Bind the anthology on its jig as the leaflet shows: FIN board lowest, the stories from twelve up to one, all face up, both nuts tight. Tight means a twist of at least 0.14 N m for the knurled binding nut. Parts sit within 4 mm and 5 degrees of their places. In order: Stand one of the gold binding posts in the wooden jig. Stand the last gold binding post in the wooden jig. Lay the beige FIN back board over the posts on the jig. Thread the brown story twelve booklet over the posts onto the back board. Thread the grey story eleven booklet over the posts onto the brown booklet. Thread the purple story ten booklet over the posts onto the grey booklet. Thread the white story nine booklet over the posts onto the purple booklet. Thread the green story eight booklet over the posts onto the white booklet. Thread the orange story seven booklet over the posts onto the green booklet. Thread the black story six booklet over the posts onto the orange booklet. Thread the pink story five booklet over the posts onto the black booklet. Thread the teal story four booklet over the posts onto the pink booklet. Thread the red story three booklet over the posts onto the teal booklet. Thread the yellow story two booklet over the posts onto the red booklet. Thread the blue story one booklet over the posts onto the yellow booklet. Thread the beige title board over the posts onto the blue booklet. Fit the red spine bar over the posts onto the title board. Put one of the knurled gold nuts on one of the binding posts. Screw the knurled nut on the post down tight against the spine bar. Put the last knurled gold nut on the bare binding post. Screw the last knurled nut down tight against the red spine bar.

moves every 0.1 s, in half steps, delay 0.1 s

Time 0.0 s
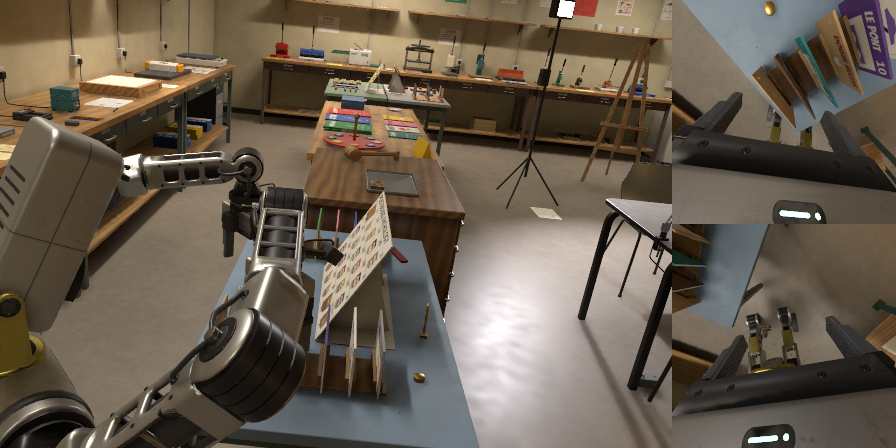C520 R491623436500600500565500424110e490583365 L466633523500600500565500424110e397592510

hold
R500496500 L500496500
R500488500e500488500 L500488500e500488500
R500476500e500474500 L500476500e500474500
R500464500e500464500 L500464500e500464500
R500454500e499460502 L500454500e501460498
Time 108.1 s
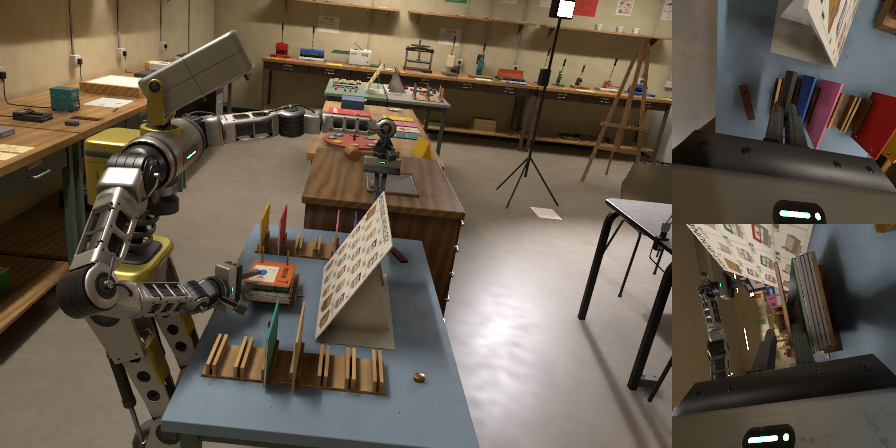C520 R469667581557511581499599487022e404631479 L548636669499598482400500503004e476585684

R498502498 L498498500502500500500
R495500490 L480490495504494504500e487480519
R492500477 L455478491507488509500
R488500467 L421462484513478517500
R487496463 L393452478518470523500
R490472469500496498500 L378444473522466528500
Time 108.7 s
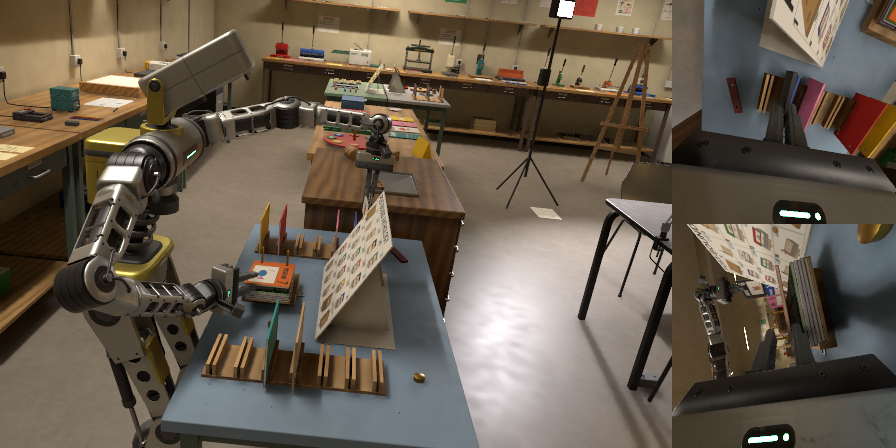C520 R467667576557511581499599487023e404626477 L538632667494599488400493493004e471579691

R497442486500490494500 L374442471520466530500
R511428515501478486500 L385454458508472535500
R523426540502464478500 L400466445493480540500e490486503
R528428550502456476500 L413478431483484543500e496488496
R530434558502452474500e577520518 L422502410464488548500e508512497
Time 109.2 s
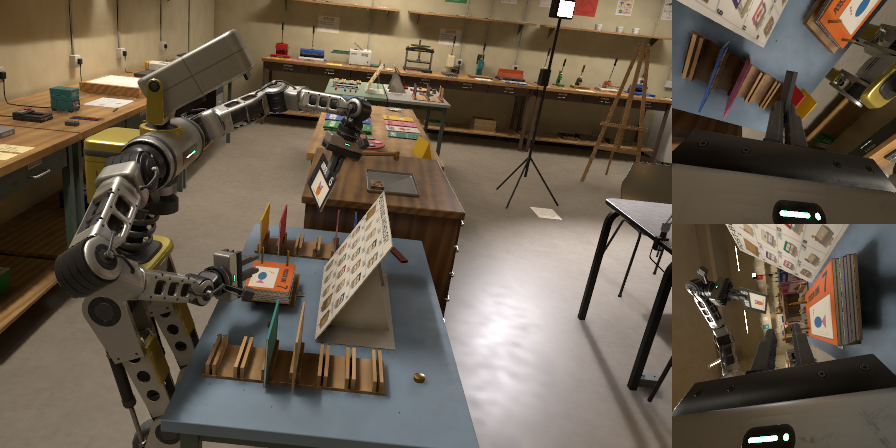C520 R468652576543505590512599489022e409616473 L506619657468594493412467466004e463570699

R531436564502448470500e592530531 L434522393446488552500e520544501
R528450556500454476500e588518534 L444542388438482556500e522576504
R517468537499470484500e566502525 L450556386434478555500e524594508
R507484519499484490500 L459554399440478550500
L471542424455480537500
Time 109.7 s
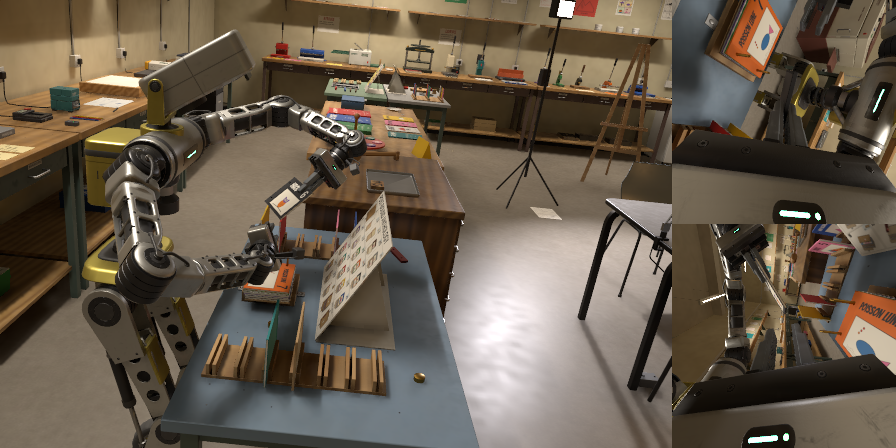C520 R475637591504499600536593500022e431620480 L488627628434555449444419484004e467583699

R502498506 L485526453472486522500
R501500518 L495510480487494509500
R502500534
R500500550
R500498550
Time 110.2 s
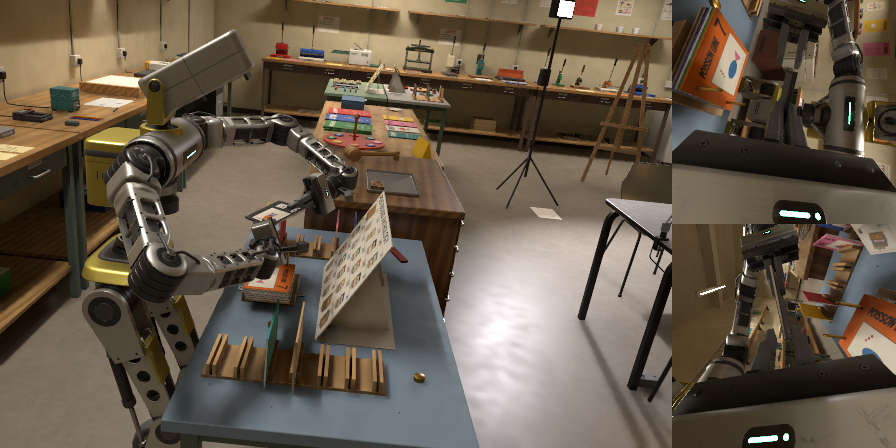C520 R476636596501499600538592500022e435621483 L484633617432529433461408499004e469595698

R499498536
R501500518
R500500506
hold
R500500500
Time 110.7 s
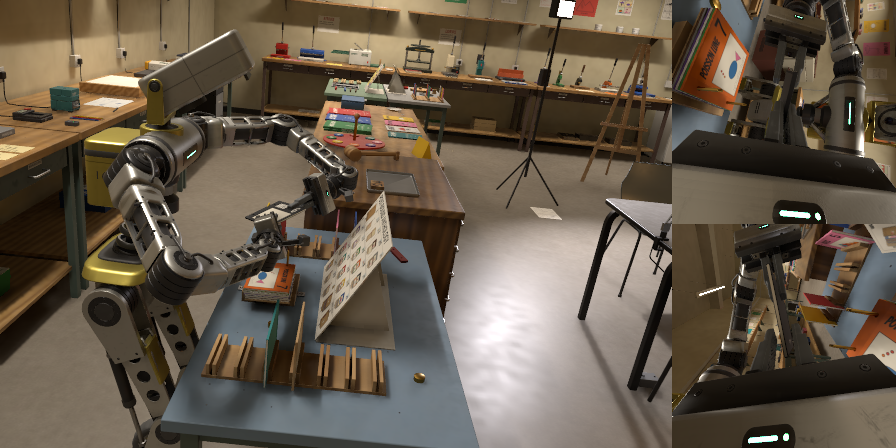C520 R476636604501499600538592500022e440624487 L484633617432529433461408499004e469595698

R500500500500500500478
R500500500
hold
hold
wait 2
L500500500500500500526
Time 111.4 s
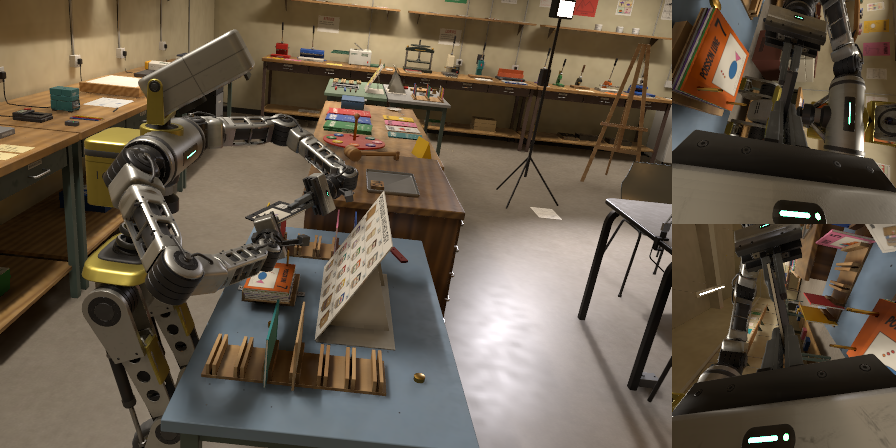C520 R476636604501499600538592500004e440624487 L484633617432529433461408499005e469595698

hold
hold
hold
L504500504
L519496519502500498500
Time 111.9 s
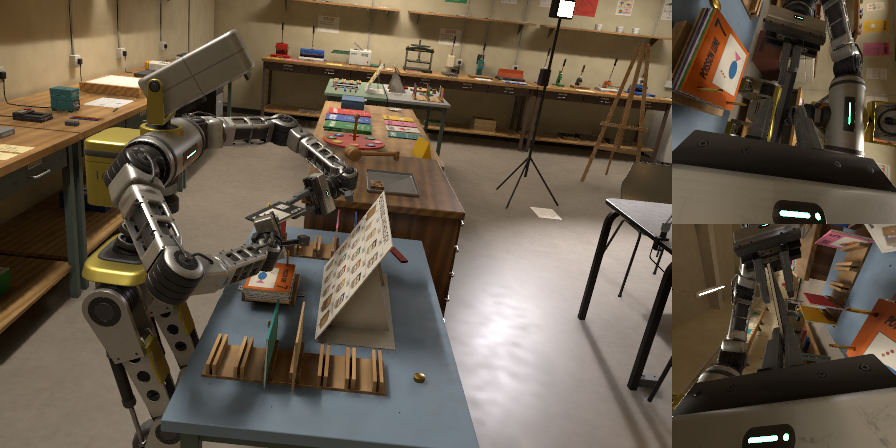C520 R476636604501499600538592500004e440624487 L484633617432529433461408499031e469595698

R500502498502502502500 L535494541505504492500
R497506486504510506500 L553506570510510473500
R492514473505520512500 L564522591517514453500
R487520461507530519500e430514471 L554532588522516447500
R484524451508536523500e414512468 L543536575522516449500
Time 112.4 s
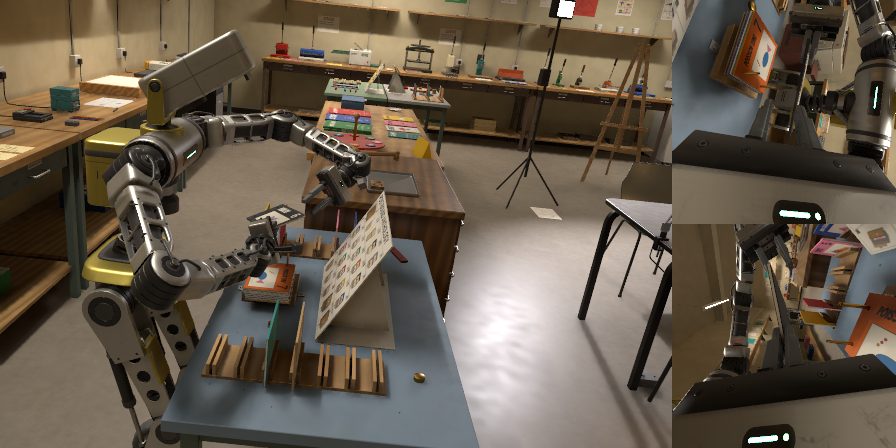C520 R475638600513497599532595499004e435626485 L497635634437552442440420494031e469592698

R484526447508538525500e406514473 L539536569520516449500
R486528449506534525500e407514483 L539534565520516451500
R485528455507532521500e413512490 L540532563519514453500
R485530457507532521500e414510496 L540532563519514455500
R487532459507528519500 L539532565522516451500
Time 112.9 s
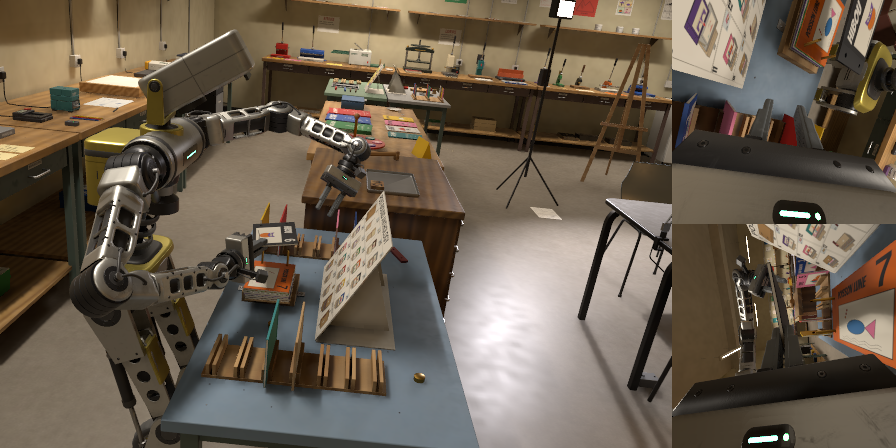C520 R471646586545498589509600498004e410629478 L508645653462585463410457494031e465586703

R490540469503520512500 L549534576524518444500
R493542483501512508500 L549534576522516443500
R498532494502506504500 L534522553515512463500
R500520500 L516508525507506482500
R500510500 L506502506503502492500
